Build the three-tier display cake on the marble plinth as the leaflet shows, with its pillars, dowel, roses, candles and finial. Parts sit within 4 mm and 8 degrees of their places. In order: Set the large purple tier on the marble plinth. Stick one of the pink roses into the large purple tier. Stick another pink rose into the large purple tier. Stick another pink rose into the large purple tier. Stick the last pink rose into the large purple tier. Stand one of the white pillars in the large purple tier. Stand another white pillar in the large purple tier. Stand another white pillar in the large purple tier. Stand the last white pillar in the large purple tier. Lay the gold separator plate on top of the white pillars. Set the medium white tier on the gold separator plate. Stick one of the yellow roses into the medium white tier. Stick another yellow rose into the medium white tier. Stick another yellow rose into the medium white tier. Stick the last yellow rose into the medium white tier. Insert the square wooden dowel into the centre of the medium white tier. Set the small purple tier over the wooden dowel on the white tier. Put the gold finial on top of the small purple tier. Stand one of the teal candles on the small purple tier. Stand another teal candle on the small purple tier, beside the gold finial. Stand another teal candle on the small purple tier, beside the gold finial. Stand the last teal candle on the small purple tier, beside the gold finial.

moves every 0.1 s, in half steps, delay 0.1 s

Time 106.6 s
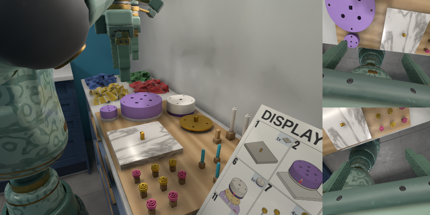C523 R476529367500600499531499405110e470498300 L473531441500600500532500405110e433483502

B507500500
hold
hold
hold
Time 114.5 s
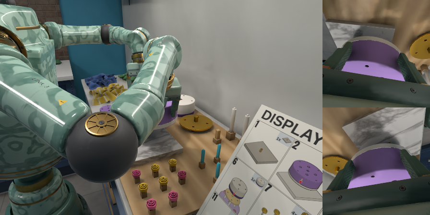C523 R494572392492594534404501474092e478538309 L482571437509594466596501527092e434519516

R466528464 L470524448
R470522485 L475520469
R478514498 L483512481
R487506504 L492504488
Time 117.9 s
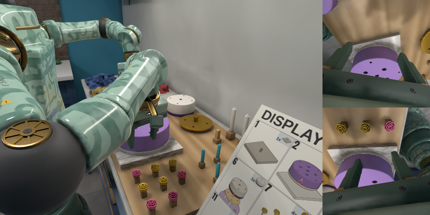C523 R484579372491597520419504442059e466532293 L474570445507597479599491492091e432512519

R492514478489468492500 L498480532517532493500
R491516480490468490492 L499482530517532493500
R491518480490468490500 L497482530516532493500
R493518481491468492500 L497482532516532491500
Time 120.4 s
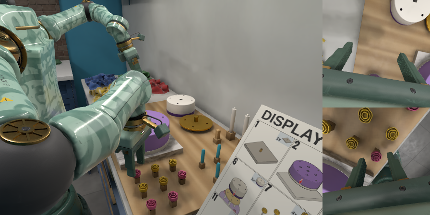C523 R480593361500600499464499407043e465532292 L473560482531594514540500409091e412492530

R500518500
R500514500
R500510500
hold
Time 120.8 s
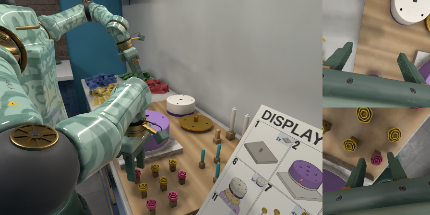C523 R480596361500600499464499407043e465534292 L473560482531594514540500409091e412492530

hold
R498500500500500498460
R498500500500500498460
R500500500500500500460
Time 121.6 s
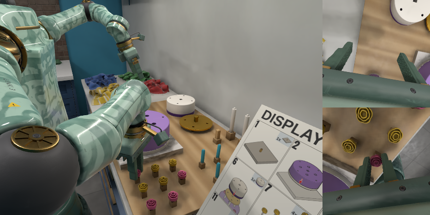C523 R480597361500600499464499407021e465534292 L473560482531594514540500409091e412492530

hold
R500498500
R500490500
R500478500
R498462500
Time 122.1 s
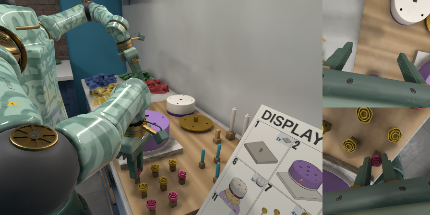C523 R480595361500600499464499407021e465533292 L473560482531594514540500409091e412492530

R498448502
R497436518
R496426536
R494426558
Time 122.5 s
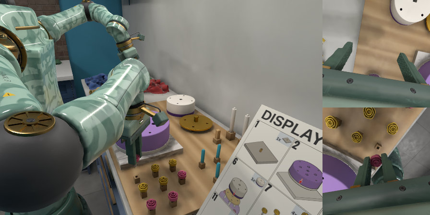C523 R480583363501600499464500407021e466530292 L473560482531594514540500409091e412492530

R489430573
R489440587
R488450595
R487466599
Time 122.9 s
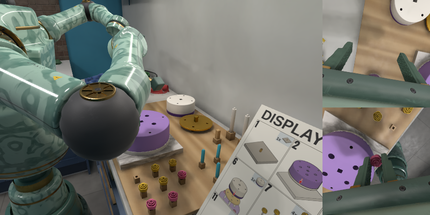C523 R478569380501600499464499407021e479528307 L473560482531594514540500409091e412492530

R486476603e545502613
R487488607e534506618
R488498605e523506612
R487508599e513510604
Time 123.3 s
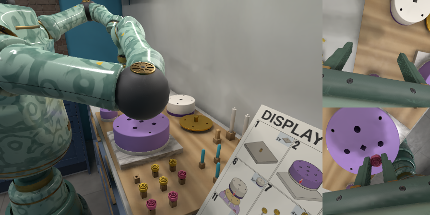C523 R476565402500600498463499407021e490527332 L473560482531594514540500409091e412492530

R488514591e507504590
R491520574e501500567
R494522556e498502548
R496520536
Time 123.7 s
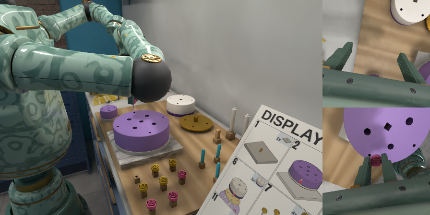C523 R473568421500600499464499407021e492527352 L473560482531594514540500409091e412492530

R497516518
R501508508
hold
hold
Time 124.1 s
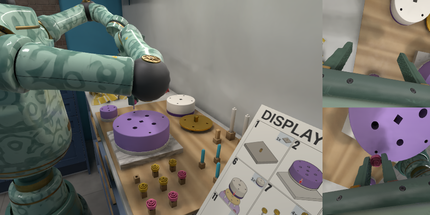C523 R473571425500600499464500407021e491528356 L473560482531594514540500409091e412492530

R498500498
hold
R500506498
R498510498
R498512500
R498512500
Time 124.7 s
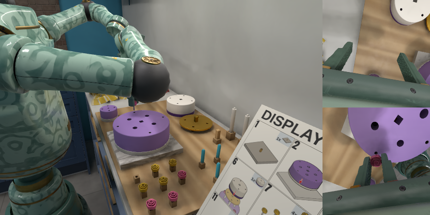C523 R473572424500600500464500407021e491529356 L473560482531594514540500409091e412492530

R500516500
R500518500
R500524500
R498530498
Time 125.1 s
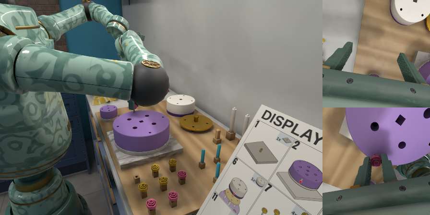C523 R473576424500600499464500407021e491531356 L473560482531594514540500409091e412492530

R498520498
hold
R500502500
hold
R500502500500500500513
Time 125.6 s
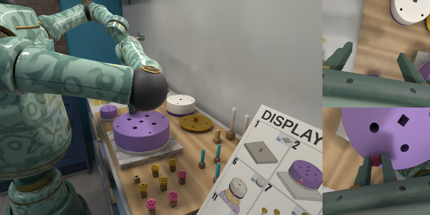C523 R473580424500600500464500407021e490534355 L473560482531594514540500409091e412492530

hold
hold
hold
R498496500
R498482500
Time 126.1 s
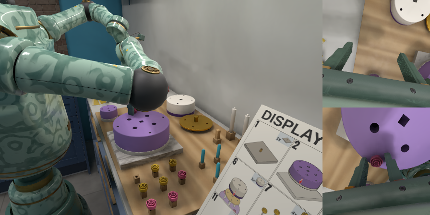C523 R473580424500600500464500407034e490534355 L473560482531594514540500409091e412492530

R501466496
R514456476
R529452450500500500503e507472450
R541462428e503478425
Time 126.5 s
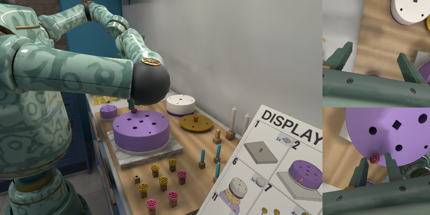C523 R475573421500600500464500407036e491529353 L473560482531594514540500409091e412492530

R549476415e497480410
R552492410e490486405
R552502410e482492404
R552512410e475498408
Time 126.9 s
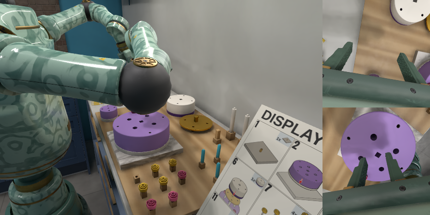C523 R486569403500600500464500407037e490526335 L473560482531594514540500409091e412492530

R552520410498500500504
R552528412
R552532414500500500503
R549540415
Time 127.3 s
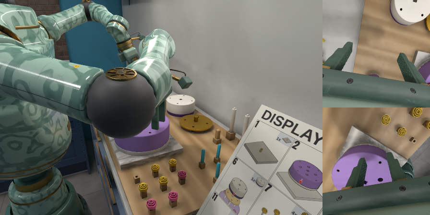C523 R497574384500600500464500407042e484525316 L473560482531594514540500409091e412492530

R547544417
R544548424
R538550433
R529546450
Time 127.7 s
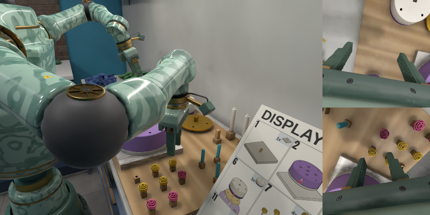C523 R507584367499600500464499407042e476527303 L473560482531594514540500409091e412492530

R521538463
R512526478
R506516487
hold
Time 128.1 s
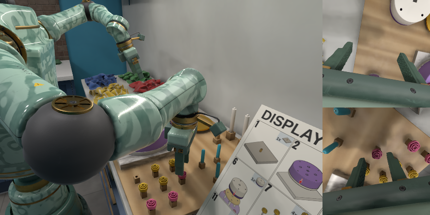C523 R511591360500600499464499407042e473529299 L473560482531594514540500409091e412492530

R500502500
hold
hold
R498506500
R498516500500500498500
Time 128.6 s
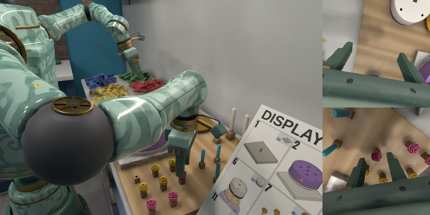C523 R511592359500600499464499407042e473529299 L473560482531594514540500409091e412492530

R498520500
R498520500
R500516500
R500510500
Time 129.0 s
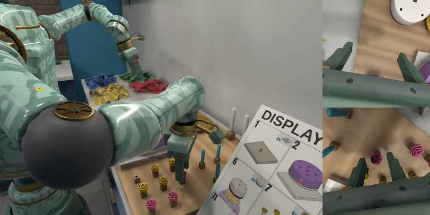C523 R511596359501600499464500407042e473531299 L473560482531594514540500409091e412492530

hold
hold
R500500500500500500460
R500500500500500500460
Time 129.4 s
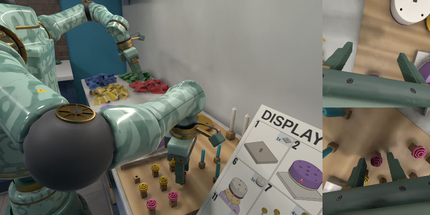C523 R511597359501600499464500407042e473531299 L473560482531594514540500409091e412492530

R498498500500500500460
R498498500500500500490
R500496500500500500490
R500490500500500500490
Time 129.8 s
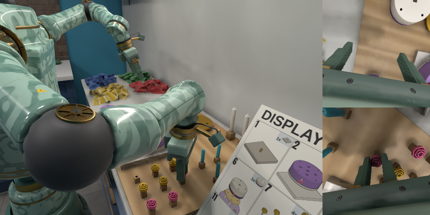C523 R511597359500600499464500407021e473531299 L473560482531594514540500409091e412492530

R498478500
R498462500
R498448502
R494438521
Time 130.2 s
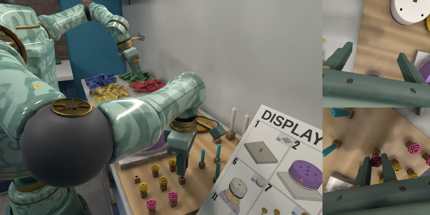C523 R511591359501600499464500407021e473530299 L473560482531594514540500409091e412492530

R490432545
R484434568
R481438584498500500500
R478446594e545492569
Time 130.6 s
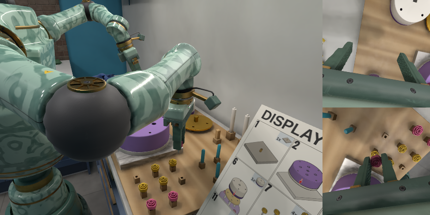C523 R508577370501600499464500407021e477525304 L473560482531594514540500409091e412492530

R477458598
R476468601
R478476604
R478486602502500500500
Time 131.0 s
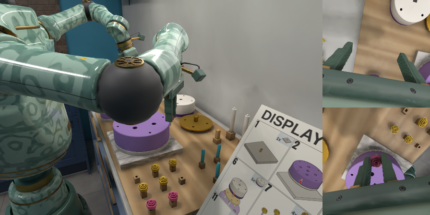C523 R504569392501600498464499407021e487523320 L473560482531594514540500409091e412492530

R479496596
R481510576
R486518556e505520554
R492516535
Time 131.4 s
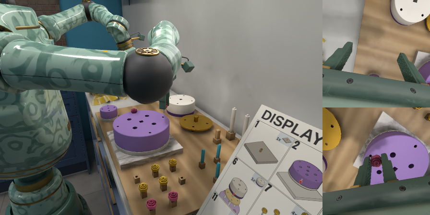C523 R500569410501600499463499407021e491522339 L473560482531594514540500409091e412492530

R495512519
hold
hold
R500500500
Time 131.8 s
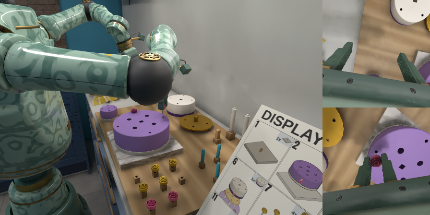C523 R499571414501600499464500407021e492525344 L473560482531594514540500409091e412492530

hold
hold
R500504498
R500510498
R500512498
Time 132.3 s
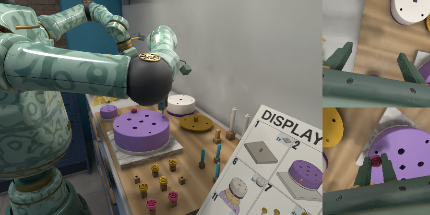C523 R499572414501600499464500407021e492525344 L473560482531594514540500409091e412492530

R500512500
R500514500
R498518500
R498526500
